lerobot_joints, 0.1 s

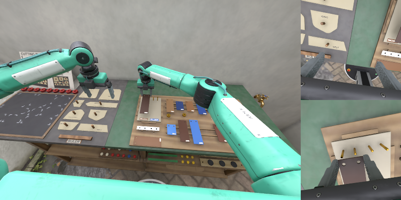R joints 81 -4 -90 49 -97 85 53, 705 79 908, 0 -1 -100, 0 -100 1, 53. L joints 91 59 -81 117 95 -99 58, 509 286 1073, 0 0 -100, 0 -100 0, 110. Torso joints 658. Base. Camera 136 8 1449, 69 5 -72, 7 -100 0
{"right_j1.pos": 81.3, "right_j2.pos": -3.8, "right_j3.pos": -90.4, "right_j4.pos": 48.8, "right_j5.pos": -96.9, "right_j6.pos": 84.6, "right_j7.pos": 52.9, "right_grip.pos": 49, "left_j1.pos": 91.2, "left_j2.pos": 59.1, "left_j3.pos": -81.0, "left_j4.pos": 116.5, "left_j5.pos": 95.0, "left_j6.pos": -98.7, "left_j7.pos": 57.9, "left_grip.pos": 100, "t1.pos": 657.9, "forward.pos": 0.0, "left.pos": 0.0, "turn_left.pos": 0.0}

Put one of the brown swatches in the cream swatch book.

{"right_j1.pos": 81.2, "right_j2.pos": -4.7, "right_j3.pos": -90.5, "right_j4.pos": 46.9, "right_j5.pos": -96.8, "right_j6.pos": 84.5, "right_j7.pos": 51.3, "right_grip.pos": 38, "left_j1.pos": 91.2, "left_j2.pos": 59.1, "left_j3.pos": -81.0, "left_j4.pos": 116.5, "left_j5.pos": 95.0, "left_j6.pos": -98.7, "left_j7.pos": 57.9, "left_grip.pos": 100, "t1.pos": 657.9, "forward.pos": 0.2, "left.pos": 0.2, "turn_left.pos": 0.0}
